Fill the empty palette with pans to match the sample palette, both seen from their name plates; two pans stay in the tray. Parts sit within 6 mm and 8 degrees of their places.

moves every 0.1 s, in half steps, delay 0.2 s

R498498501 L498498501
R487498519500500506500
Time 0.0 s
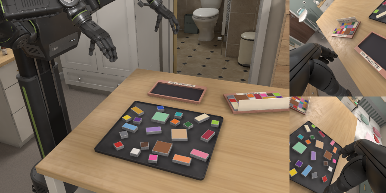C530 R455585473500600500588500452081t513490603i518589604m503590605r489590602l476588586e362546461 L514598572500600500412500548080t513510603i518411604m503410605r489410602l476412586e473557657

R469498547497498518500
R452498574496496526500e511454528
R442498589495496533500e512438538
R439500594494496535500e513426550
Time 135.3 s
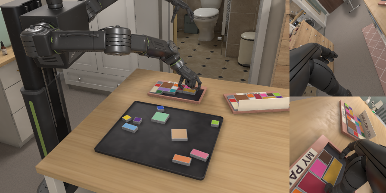C530 R537652529500600500592500461039t512504599i513574599m505538553r492534548l482533544e467579487 L537598612500600500400500503080t513510603i518411604m503410605r489410602l476412586e459564664

R501466483
R507456462t501501499i500502501m500499504r499500503l500500502
R514460431500498500500m500500505
R522474401t501503497i499499496m500499509r499500507l501499506
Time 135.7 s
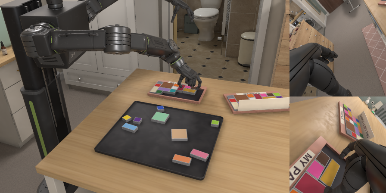C530 R538648527500600500592500461042t511501599i513574599m505537554r492534549l482533544e466577485 L538598612500600500400500503080t513510603i518411604m503410605r489410602l476412586e459564664

R529486376500496500500t501507492i500492492r500500505
R533494362500496500500t501511492i500489493
R533496356500496500500t501510494i501490496m500500501
R532498354500496500500t500504498i500498499
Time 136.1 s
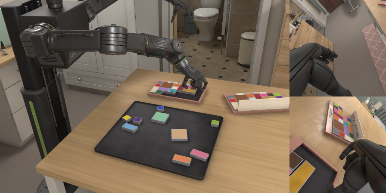C530 R542645510500600500593500463030t513509592i513568592m505536562r492534555l482532550e463575475 L537598612500600500400500503080t513510603i518411604m503410605r489410602l476412586e459564664

R532498354500496500500t500502500i500499500
R532500354500496500500t500502500i500497499m500500499r500500499l500500499
R532500358t500501500i500498500m500501500r499500500l500501500
R529502370499496498500t500499500m500501500r500500501
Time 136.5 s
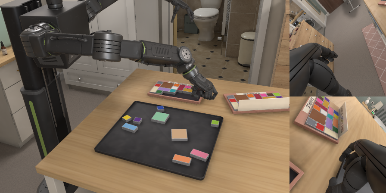C530 R548645488499600500594501465023t513515591i513563591m505536562r492534555l482532550e460578466 L537598612500600500400500503080t513510603i518411604m503410605r489410602l476412586e459564664

R522514395t500503499i500497499m500500499r500500499
R516524422t501500500i500499500m500499500r501500500
R509522453t500502500i500497500m500499499r500500499
Ri500501501m500500501r500500501l500499500
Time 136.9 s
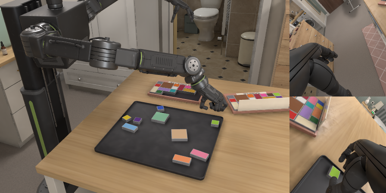C530 R552646470500600500594500467020t513516590i514560591m505537562r492534555l482533550e458582464 L537598612500600500400500503080t513510603i518411604m503410605r489410602l476412586e459564664

Rt500501500
Ri500502500
hold
R497500499
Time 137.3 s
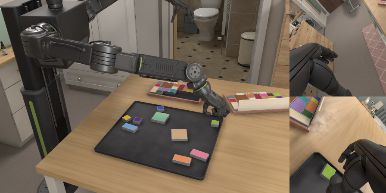C530 R553648467500600500594500466019t513517590i514562591m505537563r492534556l482532550e458584464 L537598612500600500400500503080t513510603i518411604m503410605r489410602l476412586e459564664

R497504499
R499520498500498500500
R501538496
R501544497
R499538498
R497524499
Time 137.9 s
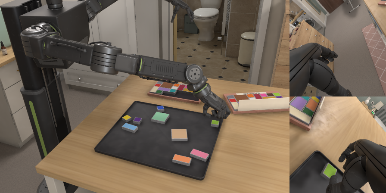C530 R553652467500600500594500467019t513517590i514562591m505537563r492534556l482532550e459587466 L537598612500600500400500503080t513510603i518411604m503410605r489410602l476412586e459564664

hold
R494504500
R488500502
R486500502
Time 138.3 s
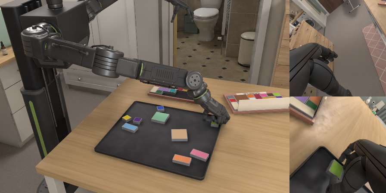C530 R553656467500600500594500467019t513517590i514562591m505537563r492534556l482532550e459589466 L537598612500600500400500503080t513510603i518411604m503410605r489410602l476412586e459564664

R484500503
R488504502
R494506500
hold
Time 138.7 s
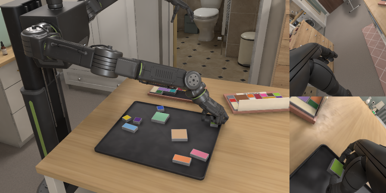C530 R552656467500600500594500467019t513517590i514562591m505537563r492534556l482532550e458588464 L538598612500600500400500503080t513510603i518411604m503410605r489410602l476412586e459564664

hold
hold
Rt501503500i500498500
Rt501505500i500496500
hold
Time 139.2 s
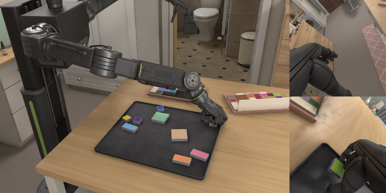C530 R551656468500600500594500467019t514517590i514561591m505537563r492534556l482532550e458588464 L537598612500600500400500503080t513510603i518411604m503410605r489410602l476412586e459564664

Ri500496501
Rt500499500i500499500
Rt500501499i501497499m500500498r500500498l500501499
Rt500504498i501495497m500500497l501500498
Rt500506498i501495498r500500497l501500498
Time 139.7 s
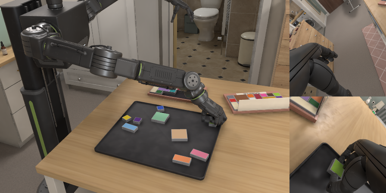C530 R551657468500600500594500467015t514520591i514558591m505537563r492534556l482532550e458588464 L537598612500600500400500503080t513510603i518411604m503410605r489410602l476412586e459564664

Rt501507498i501494498m500500497l501500498
Rr500500498l501500498
Rm500500497r500500498l500500498
Rt500506498i501493498r500500498l500500498
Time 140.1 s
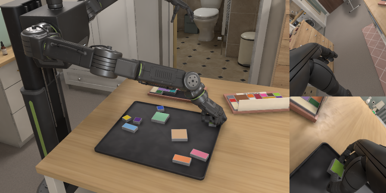C530 R551657468500600500594500467013t515521590i515557591m505537558r492534552l483533547e458588464 L537598612500600500400500503080t513510603i518411604m503410605r489410602l476412586e459564664

Rm500500497r500500498l500500498
hold
Rm500500498r500500498l500501498
R497498499
R497488499m500501498r500501498
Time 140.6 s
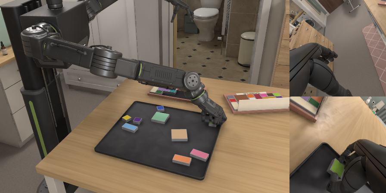C530 R551657468500600500594500467013t514521590i515557591m505537555r492533550l482533544e458588464 L537598612500600500400500503080t513510603i518411604m503410605r489410602l476412586e459564664

R498476501
R497456511
R496444528500502500500
R495440560r499501499l500501500
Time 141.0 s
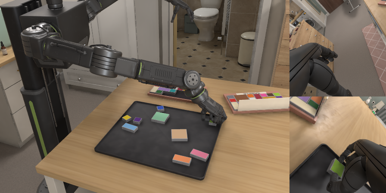C530 R551654468500600500594500467013t514521590i515557591m505538553r492534548l482534543e458587463 L538598612500600500400500503080t513510603i518411604m503410605r489410602l476412586e459564664

R495448594500504500500
R495464621500504500500
R495480640500504500500e530476562
R493492647500504500500e531482574
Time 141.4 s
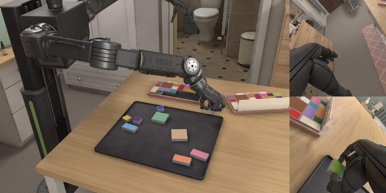C530 R551646480500600500594500465013t514521590i515557591m505538553r491535547l482535543e459580466 L537598612500600501400500503080t513510603i518411604m503410605r489410602l476412586e459564664

R492498651500504500500
R492498651500504500500
R493500653500504500500
R493502647502504499500
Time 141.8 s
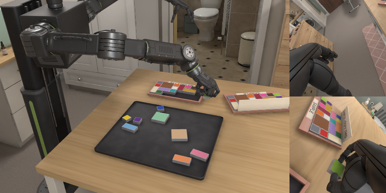C530 R550645504500600500593500463013t514521590i515557591m505538553r491535547l482535543e464578478 L538598612500600501400500503080t513510603i518411604m503410605r489410602l476412586e459564664

R493508634502504499500e516532600 Le500502500
R493522607502504499500e511544582
R493532573500504500500e505552565
R496530541e501544544
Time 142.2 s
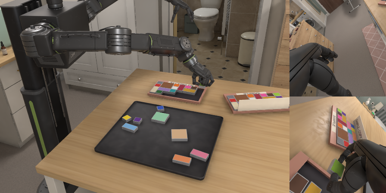C530 R550646525500600500592500461013t514521590i515557591m505538553r491535547l482535543e467581492 L538598612500600501400500503080t513510603i518411604m503410605r489410602l476412586e459564664

hold
hold
hold
hold
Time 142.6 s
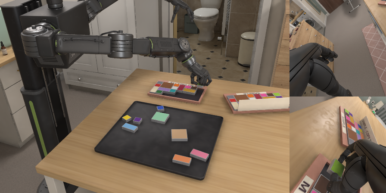C530 R550650531500600500592500460013t514521590i515557591m505538553r491535547l482535543e467587497 L538598612500600501400500503080t513510603i518411604m503410605r489410602l476412586e459564664

R497510499
R497520497
R495524497e497524505
R493520498e496524501
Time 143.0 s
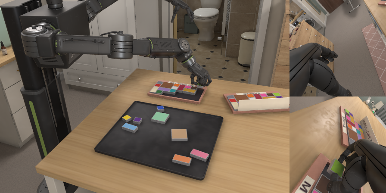C530 R550651531500600500592500460013t514521590i515557591m505538553r491535547l482535543e467588497 L537598612500600500400500503080t513510603i518411604m503410605r489410602l476412586e459564664

R493512498e498522501
Re498518501
R496504501
R499502503
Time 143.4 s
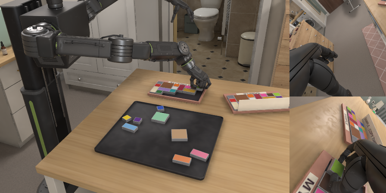C530 R549654531500600500592500460013t514521590i515557591m505538553r491535547l482535543e467591497 L537598612500600500400500503080t513510603i518411604m503410605r489410602l476412586e459564664

Re499516509
R498502501t501505499i501495498r500501500
Rt500502500i500498500
Rt500499500i500501500r500499500
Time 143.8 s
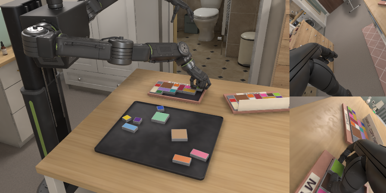C530 R549654531500600500592500460013t514521590i515557591m505538553r491535547l482535543e467593497 L538598612500600500400500503080t513510603i518411604m503410605r489410602l476412586e459564664

Rt500498500r500499500
Rt500497500i500502500
Ri500502500
hold
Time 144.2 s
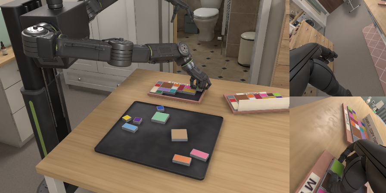C530 R549654531500600500592500460016t514520590i514559591m505538553r491535548l482535543e467593497 L537598612500600500400500503080t513510603i518411604m503410605r489410602l476412586e459564664

Rt500498501
Rt499498501
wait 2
R497490499
R495478497e501498496
R486460490t500499500
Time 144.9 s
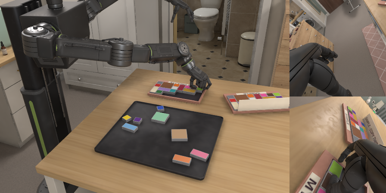C530 R549654531500600500592500460019t514518590i514561592m505538553r491535548l482535543e467593497 L537598612500600500400500503080t513510603i518411604m503410605r489410602l476412586e459564664

R472450477i499501500m500499504r500500503l500499503
R447450456m500498506r500499503
R422458436m500499506r500501504l501498503e482460382
R400472420500498500500m500500505r500499504l501498503e469444365
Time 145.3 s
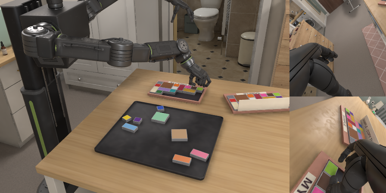C530 R547649530500600500592500460019t514517591i514561592m505537555r491535549l482534545e466590489 L538598612500600500400500503080t513510603i518411604m503410605r489410602l476412586e459564664

R387486411m500501504r500499504e461422372 Le502504499
R379494406e450418379
R374500403m500500501r500500502l500500501
R373502401501500504500
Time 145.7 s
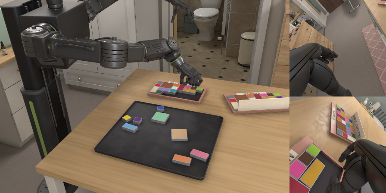C530 R533644518502600500592498461020t514517590i514562592m505537562r492533554l482532548e461580469 L537598612500600500400500503080t513510603i518411604m503410605r489410602l476412586e459564664

R373502401
R374502403501498504500l500501501
R374500403
R374500403
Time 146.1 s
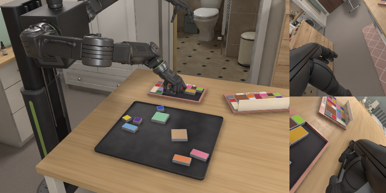C530 R514645503502600500592499461020t514517590i514562592m505537562r492534555l482532549e449575450 L538598612500600500400500503080t513510603i518411604m503410605r489410602l476412586e459564664

R376500404501498502500
R382502409
R391506417499498503500
R410516432
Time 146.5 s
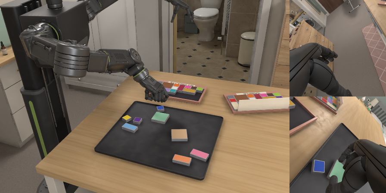C530 R495644488501600500593499462020t514517590i514562592m505537562r492534555l482533550e430575435 L537598612500600500400500503080t513510603i518411604m503410605r489410602l476412586e459564664

R434524449
R460524471
hold
hold
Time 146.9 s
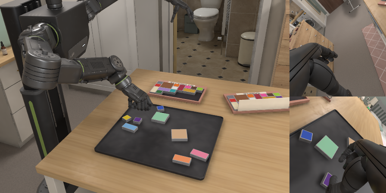C530 R481647478501600500593499463020t514517590i514562592m505537562r492534555l482533550e416577428 L537598612500600500400500503080t513510603i518411604m503410605r489410602l476412586e459564664

hold
hold
hold
R499500496
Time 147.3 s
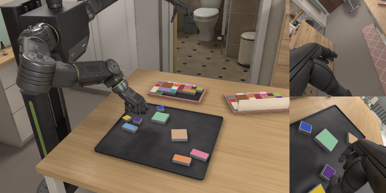C530 R480648477500600500593500463020t514517590i514562592m505537562r492534555l482533550e416578428 L537598612500600500400500503080t513510603i518411604m503410605r489410602l476412586e459564664

R499504496
R499522496
R499540496
R499546496502500499500
R499542496
R499530496
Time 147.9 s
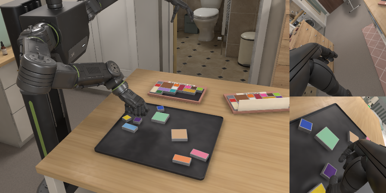C530 R480652477500600500593500463020t514517590i514562592m505537562r492534555l482533550e416580428 L537598612500600500400500503080t513510603i518411604m503410605r489410602l476412586e459564664

R497518499
hold
R497508499
Rt501502501i501497500
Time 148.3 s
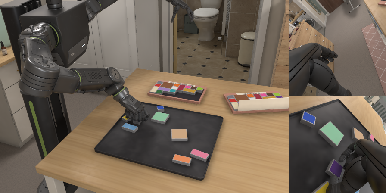C530 R480656476500600500593500463019t513517590i514562592m505537562r492534555l482533550e417581428 L537598612500600500400500503080t513510603i518411604m503410605r489410602l476412586e459564664

Rt501504501i501495500
hold
Ri500495500
Rt502503501i500497500
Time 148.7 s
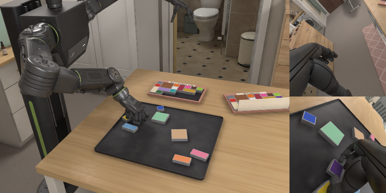C530 R480656476500600501593501463015t513520590i514558592m505537562r492534555l482533550e417581428 L537598612500600500400500503080t513510603i518411604m503410605r489410602l476412586e459564664

Rt501500500i500498499
Rt502502500i501496498m500500498r500500498l500500499
Rm500500497l500500498
R499504498t502503500i501495499r500500497
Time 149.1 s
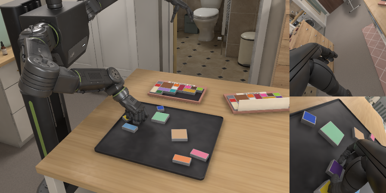C530 R480656476500600501593500463014t512520590i514556592m505537562r492534555l482533550e417581428 L537598612500600500400500503080t513510603i518411604m503410605r489410602l476412586e459564664

R499494498i501495498m500500497l501500498
R500482500t501504499i500494498r500500498l501501498
R508462506m500500497r500500498
R521446514
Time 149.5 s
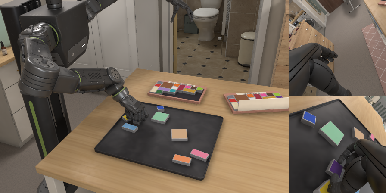C530 R480656476500600501593500463013t514521591i515556592m505537558r492534552l482533547e417581428 L537598612500600500400500503080t513510603i518411604m503410605r489410602l476412586e459565664

R545444532t500505498i501494498m500500498r500500498l500500498
R570450550t500503498i501496498m500501498
R592466566500502500500t500502499i501496499m500501499r500501499l500501499
R607480576e618482570
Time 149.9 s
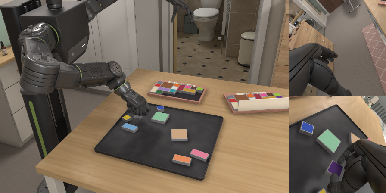C530 R484648479500600500593500463013t514521591i514556592m505537556r492534550l482534545e422578430 L537598612500600501400500503080t513510603i518411604m503410605r489410602l476412586e459564664

R613490582t499502499m500500501e620488582
R616496585t499503498i500495498
R614498586i501494498m500500499r500501499l500500499
R614498586t500504498i501494497
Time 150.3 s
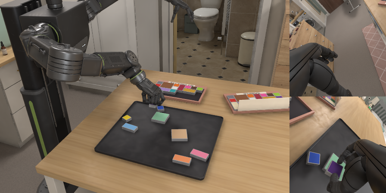C530 R501645491499600500593500462013t514521591i515556592m505537555r492534550l482535545e440575442 L538598612500600501400500503080t513510603i518411604m503410605r489410602l476412586e459564664

R616498585499502498500t500505498i501493497m500500498r500501498
R616498585t500506497i501492496l500500499
R616500585
R614500584
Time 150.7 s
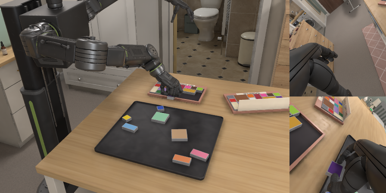C530 R519645504499600500592501462013t513521591i514556592m505537554r492536548l482535544e455577458 L538598612500600501400500503080t513510603i518411604m503410605r489410602l476412586e459564664

R609504582
R600510574501502497500
R578522557
R554532540
